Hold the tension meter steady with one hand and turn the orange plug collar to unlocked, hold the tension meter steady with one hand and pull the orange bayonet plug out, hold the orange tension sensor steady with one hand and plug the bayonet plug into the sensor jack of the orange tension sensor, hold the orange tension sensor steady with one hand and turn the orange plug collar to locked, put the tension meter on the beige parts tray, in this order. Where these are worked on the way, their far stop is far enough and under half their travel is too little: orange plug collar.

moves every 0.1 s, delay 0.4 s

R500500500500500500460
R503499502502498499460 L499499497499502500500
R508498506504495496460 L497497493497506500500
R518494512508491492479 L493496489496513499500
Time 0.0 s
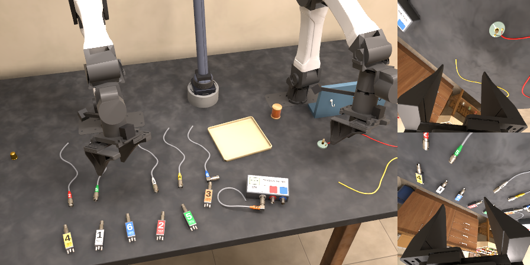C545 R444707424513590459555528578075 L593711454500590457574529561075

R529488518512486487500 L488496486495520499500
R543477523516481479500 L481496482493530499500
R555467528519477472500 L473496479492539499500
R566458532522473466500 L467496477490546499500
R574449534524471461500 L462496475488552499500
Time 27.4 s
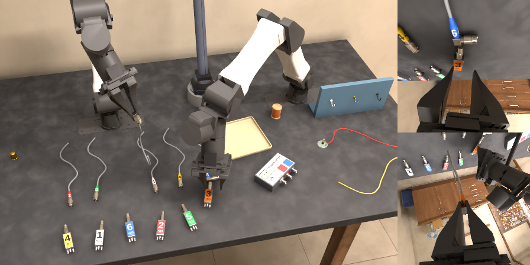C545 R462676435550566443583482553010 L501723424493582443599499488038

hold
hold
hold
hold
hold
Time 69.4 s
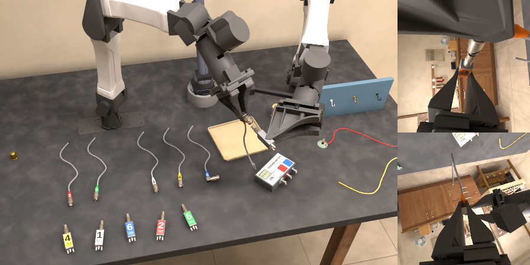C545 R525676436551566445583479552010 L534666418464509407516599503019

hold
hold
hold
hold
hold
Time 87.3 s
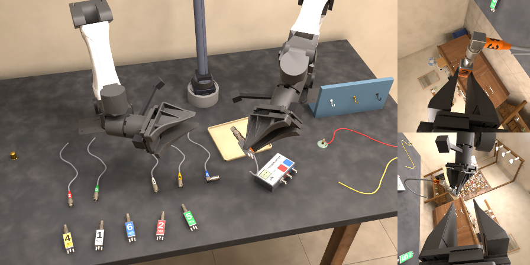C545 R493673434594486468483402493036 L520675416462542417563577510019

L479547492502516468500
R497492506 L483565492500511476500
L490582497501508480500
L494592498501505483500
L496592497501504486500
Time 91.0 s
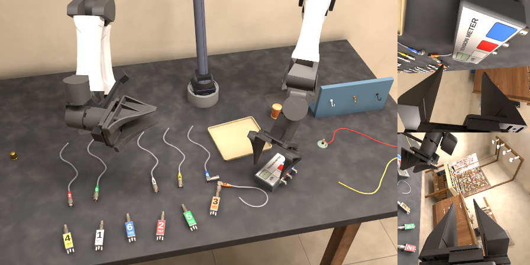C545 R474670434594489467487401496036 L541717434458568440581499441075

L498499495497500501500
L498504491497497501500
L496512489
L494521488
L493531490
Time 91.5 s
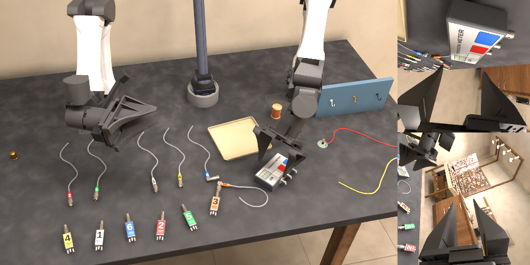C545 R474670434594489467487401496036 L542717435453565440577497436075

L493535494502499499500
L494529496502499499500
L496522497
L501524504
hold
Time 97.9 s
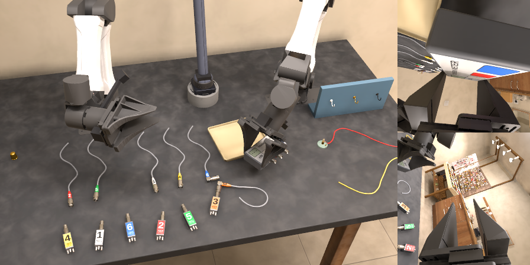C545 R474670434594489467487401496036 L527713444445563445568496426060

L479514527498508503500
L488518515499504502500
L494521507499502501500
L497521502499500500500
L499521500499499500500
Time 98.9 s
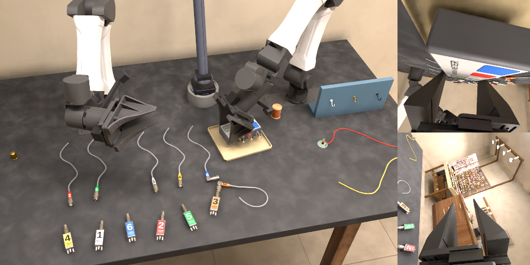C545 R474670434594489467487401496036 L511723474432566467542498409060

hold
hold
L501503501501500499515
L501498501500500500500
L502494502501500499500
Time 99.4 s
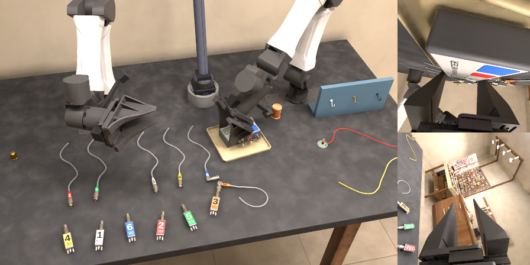C545 R474670434594489467487401496036 L510725474432565466542498409060

L504491504501500498500
L505485506503501497500
L506476507503502496500
L508464508
L512456509502502497500
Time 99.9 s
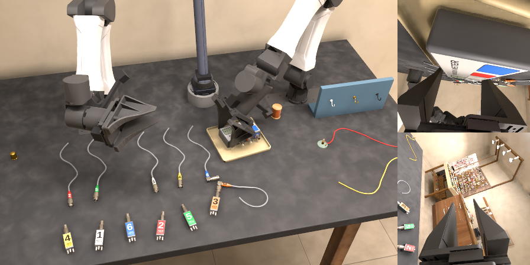C545 R474670434594489467487401496036 L511725474432565466542498409075

L517450511501502499500
L520449511500501500500
L519455509499501501500
L516464507499501501500
L511477506500501500500
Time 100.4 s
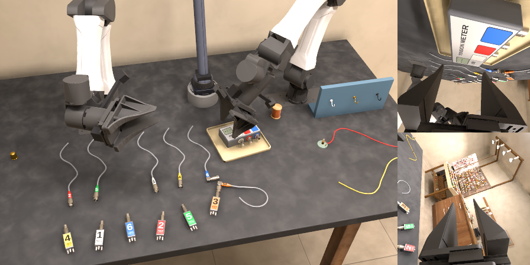C545 R474670434594489467487401496036 L512715475433566468542498409075

hold
hold
hold
hold
hold
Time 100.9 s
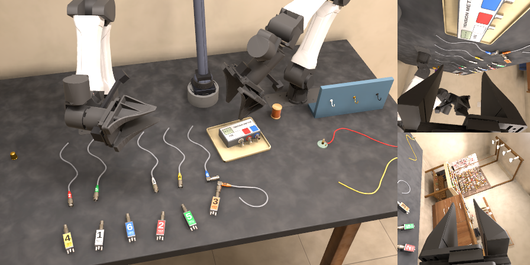C545 R474670434594489467487401496036 L516700476431563465543497410075

hold
hold
hold
hold
hold
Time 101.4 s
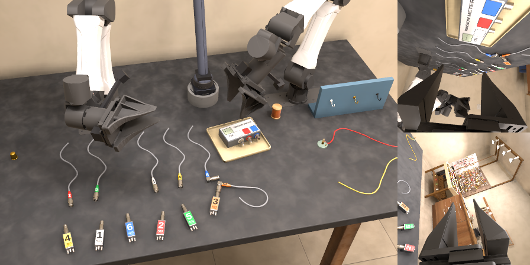C545 R474670434594489467487401496036 L517701477432565466542498409075

hold
hold
hold
hold
hold
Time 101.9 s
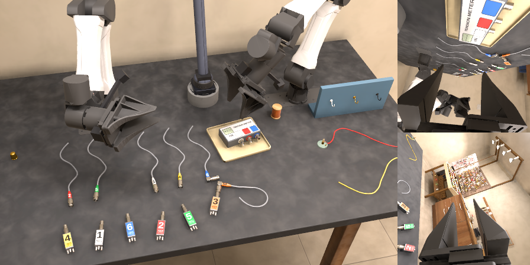C545 R474670434594489467487401496036 L517701477432565466542498409075

done
